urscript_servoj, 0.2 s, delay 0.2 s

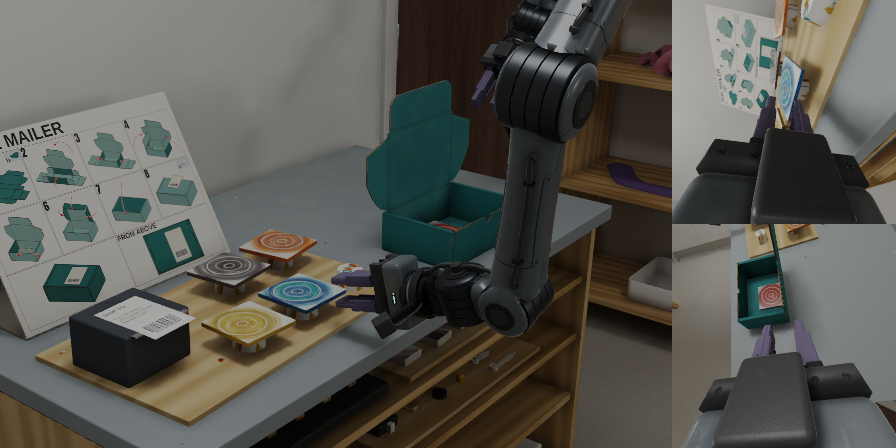R joints 51 41 -68 68 -58 26 18, 523 -166 1045, 0 78 -62, 100 0 -1, 31. L joints 4 51 -85 65 68 -3 -14, 373 449 911, 97 1 -25, -25 0 -97, 24. Torso joints 738. Base. Camera -485 1524 1548, 59 -72 -36, -77 -63 1
servoj([0.8820, 0.7226, -1.1954, 1.1829, -1.0045, 0.4558, 0.3093]) # right
rq_move(172) # right
servoj([0.0625, 0.8878, -1.4830, 1.1390, 1.1848, -0.0550, -0.2490]) # left
rq_move(190) # left
set_torso([0.738])
set_base([0.000, 0.000, 0.0000])

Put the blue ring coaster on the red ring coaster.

servoj([0.1043, 0.7913, -1.4480, 0.9699, 1.1149, -0.0146, -0.1920]) # left
